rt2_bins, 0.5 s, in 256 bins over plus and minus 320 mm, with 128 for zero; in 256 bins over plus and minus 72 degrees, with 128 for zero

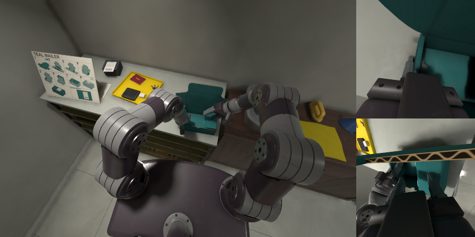R 476 -106 965, 11 57 -81, 4 -82 -57, 60. L 502 54 880, 57 3 -82, -3 -100 -5, 15. Base. Head 9 59. Camera 5 8 1671, 51 8 -86, 15 -99 0

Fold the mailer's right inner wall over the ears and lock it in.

0 129 124 121 84 127 122 217 128 128 128 128 128 128 232 128 128 128 128 128
